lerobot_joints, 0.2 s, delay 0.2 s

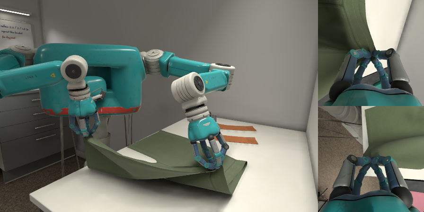R joints 73 20 -61 103 87 -98 93, 324 7 948, -19 7 -98, 98 3 -19, 3, tips 0 -9 120, 8 0 119, 0 7 119, -11 0 119. L joints 61 60 -60 99 56 -89 -40, 539 359 920, 30 29 -91, -5 95 29, 6, tips 0 11 120, 8 0 118, 0 -9 119, -8 0 119. Torso joints 452. Base. Camera 978 122 1177, -96 18 -21, 18 98 2
{"right_j1.pos": 73.4, "right_j2.pos": 20.0, "right_j3.pos": -61.4, "right_j4.pos": 103.0, "right_j5.pos": 87.1, "right_j6.pos": -98.2, "right_j7.pos": 92.9, "right_grip.pos": 3, "right_thumb_x.pos": 0.0, "right_thumb_y.pos": -9.5, "right_thumb_z.pos": 119.6, "right_index_x.pos": 7.6, "right_index_y.pos": 0.0, "right_index_z.pos": 119.5, "right_middle_x.pos": 0.0, "right_middle_y.pos": 7.3, "right_middle_z.pos": 118.8, "right_ring_x.pos": -10.6, "right_ring_y.pos": 0.0, "right_ring_z.pos": 119.4, "left_j1.pos": 61.0, "left_j2.pos": 60.2, "left_j3.pos": -60.3, "left_j4.pos": 99.0, "left_j5.pos": 55.8, "left_j6.pos": -89.4, "left_j7.pos": -39.5, "left_grip.pos": 5, "left_thumb_x.pos": 0.0, "left_thumb_y.pos": 11.0, "left_thumb_z.pos": 120.0, "left_index_x.pos": 7.7, "left_index_y.pos": 0.0, "left_index_z.pos": 118.0, "left_middle_x.pos": 0.0, "left_middle_y.pos": -8.7, "left_middle_z.pos": 119.1, "left_ring_x.pos": -7.6, "left_ring_y.pos": 0.0, "left_ring_z.pos": 119.1, "t1.pos": 452.4, "forward.pos": 0.0, "left.pos": 0.0, "turn_left.pos": 0.0}

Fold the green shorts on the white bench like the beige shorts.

{"right_j1.pos": 73.0, "right_j2.pos": 20.9, "right_j3.pos": -61.1, "right_j4.pos": 103.9, "right_j5.pos": 87.2, "right_j6.pos": -98.2, "right_j7.pos": 93.9, "right_grip.pos": 0, "right_thumb_x.pos": 0.0, "right_thumb_y.pos": 8.3, "right_thumb_z.pos": 107.1, "right_index_x.pos": -19.1, "right_index_y.pos": 0.0, "right_index_z.pos": 96.9, "right_middle_x.pos": 0.0, "right_middle_y.pos": -18.4, "right_middle_z.pos": 97.8, "right_ring_x.pos": 17.1, "right_ring_y.pos": 0.0, "right_ring_z.pos": 98.2, "left_j1.pos": 61.8, "left_j2.pos": 58.7, "left_j3.pos": -60.5, "left_j4.pos": 97.7, "left_j5.pos": 55.6, "left_j6.pos": -89.1, "left_j7.pos": -40.3, "left_grip.pos": 0, "left_thumb_x.pos": 0.0, "left_thumb_y.pos": -6.9, "left_thumb_z.pos": 107.0, "left_index_x.pos": -17.4, "left_index_y.pos": 0.0, "left_index_z.pos": 98.6, "left_middle_x.pos": 0.0, "left_middle_y.pos": 18.2, "left_middle_z.pos": 97.1, "left_ring_x.pos": 18.4, "left_ring_y.pos": 0.0, "left_ring_z.pos": 97.0, "t1.pos": 452.4, "forward.pos": -0.9, "left.pos": -2.0, "turn_left.pos": 1.8}
